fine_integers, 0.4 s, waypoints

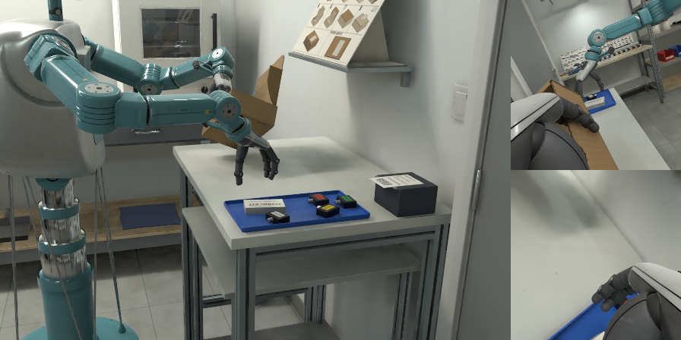R 534 -408 998, 0 0 -100, 92 40 0, 77, tips 15 1 124, 21 92 126, 4 93 126. L 496 5 1086, -34 -30 -89, -23 95 -23, 80, tips 15 1 124, 21 -94 125, 4 -94 125. Base. Camera 226 -1705 1442, 22 93 -30, 97 -23 1
53355,-40767,99837,17199,26266,25,7675,1476,91,12442,2143,9232,12561,398,9299,12571,49572,490,108576,2642,-27204,3825,8016,1519,103,12434,2117,-9440,12532,395,-9386,12526,0,0,0

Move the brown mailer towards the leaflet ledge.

53349,-40773,99843,17199,26267,30,7679,1484,101,12445,2139,9254,12558,402,9321,12572,50527,-676,106511,2889,-28164,2316,8001,1505,104,12431,1920,-9338,12533,462,-9442,12503,-2,2,1
